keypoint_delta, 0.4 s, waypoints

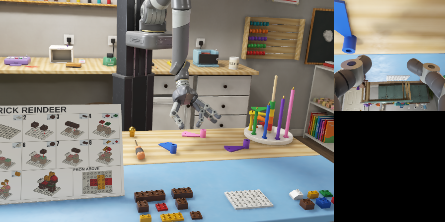R 123 488 1440, 18 78 -60, 98 -6 21, 51, tips 0 -38 176, 30 125 157, 0 36 178, -30 125 157. Base. Camera 1311, 1 29 96, 100 -5 0

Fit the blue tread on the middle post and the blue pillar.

R418544437508499495514497505t500500500i500500500m500500500r500500500 B500500500
